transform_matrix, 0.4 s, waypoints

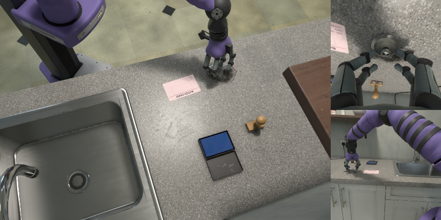R 762 34 945, 35 -13 -93, 35 94 0, 39, tips 18 -28 146, 18 28 147, -18 28 147, -18 -28 147. Camera 756 -500 1705, -12 36 -93, 89 46 6
matrix: -0.871 0.345 0.350 0.762 0.320 0.938 -0.129 0.034 -0.373 0.000 -0.928 0.945; gripper: 0.039; thumb: 0.018 -0.028 0.146; index: 0.018 0.028 0.147; middle: -0.018 0.028 0.147; ring: -0.018 -0.028 0.147

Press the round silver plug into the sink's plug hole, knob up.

matrix: -0.876 0.338 0.343 0.762 0.313 0.941 -0.127 0.035 -0.366 -0.004 -0.931 0.945; gripper: 0.028; thumb: 0.018 -0.020 0.146; index: 0.018 0.020 0.147; middle: -0.018 0.020 0.147; ring: -0.018 -0.020 0.147
